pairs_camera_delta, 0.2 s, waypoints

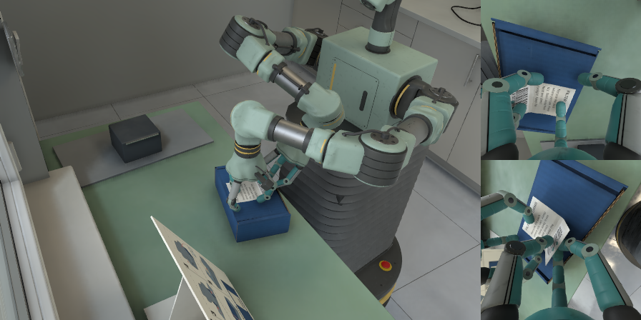R 74 55 1136, -54 74 41, 80 29 53, 7, tips 0 -22 146, 5 -2 143, -6 -3 144. L 10 99 1094, -4 79 61, -49 51 -70, 59, tips 0 38 139, 33 -19 139, -32 -19 139. Base. Camera 839, 4 -78 -63

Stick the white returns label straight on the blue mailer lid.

R: position x=+7 y=+0 z=+3 rotation rx=+0.0 ry=+0.1 rz=+0.0 grip=+4 thumb thumb_x=+0 thumb_y=+0 thumb_z=+0 index index_x=-12 index_y=-1 index_z=-7 middle middle_x=+15 middle_y=-2 middle_z=-7 | L: position x=+0 y=+5 z=+3 rotation rx=-0.5 ry=+0.3 rz=-0.7 grip=+5 index index_x=+0 index_y=+0 index_z=+0 middle middle_x=-7 middle_y=-4 middle_z=+3 | base forward=+0 left=+0 turn_left=+0.0
